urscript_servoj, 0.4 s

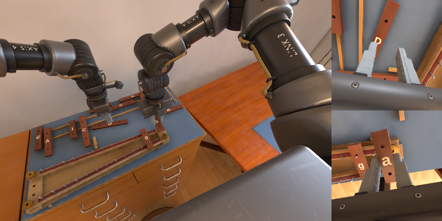R joints 112 16 -118 117 -61 10 1, 454 -130 1054, 0 0 -100, 12 -99 0, 23. L joints 110 -2 -129 82 -53 25 -95, 567 48 1037, 0 -1 -100, -100 -1 0, 33. Torso joints 829. Base. Camera 121 -30 1522, 60 -25 -76, -39 -92 0
servoj([1.9631, 0.2822, -2.0670, 2.0375, -1.0722, 0.1706, 0.0139]) # right
rq_move(202) # right
servoj([1.9237, -0.0274, -2.2445, 1.4306, -0.9234, 0.4394, -1.6510]) # left
rq_move(179) # left
set_torso([0.829])
set_base([0.000, 0.000, 0.0000])

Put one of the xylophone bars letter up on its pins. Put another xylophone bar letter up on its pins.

servoj([1.9169, 0.2139, -2.0470, 2.0888, -1.0658, 0.1086, 0.1707]) # right
rq_move(255) # right
servoj([1.8358, -0.0170, -2.2404, 1.3409, -0.9593, 0.4014, -1.9177]) # left
set_base([0.000, 0.000, -0.0003])
